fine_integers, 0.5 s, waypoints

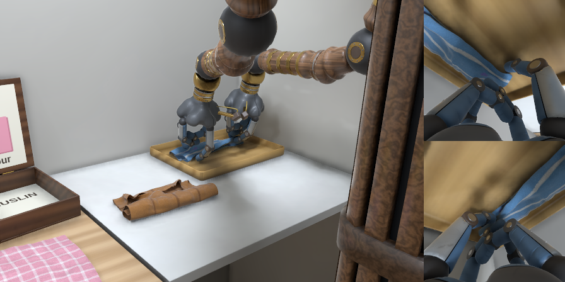R 691 -307 36, 28 0 -96, 96 1 28, 0, tips 0 -8 177, -25 0 112, 0 12 178, 16 0 148. L 689 -120 37, 28 0 -96, -96 -2 -28, 47, tips 0 41 180, -25 0 113, 0 -26 178, 16 0 148. Camera -353 691 516, 72 -62 -32, -64 -77 3
69146,-30715,3609,20598,20790,2933,29,0,-820,17699,-2526,0,11225,-39,1168,17815,1623,2,14835,68947,-12001,3714,-20917,20553,-2947,4717,0,4075,18021,-2509,-6,11296,-30,-2601,17797,1583,-7,14849

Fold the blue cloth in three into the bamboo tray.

69148,-30715,3611,20601,20791,2937,1755,0,-1920,17999,-2565,0,11281,-39,1768,17914,1940,3,14485,68951,-11999,3717,-20915,20551,-2942,6559,0,4478,17580,-2565,-6,11364,-30,-4082,17809,1981,-7,14436
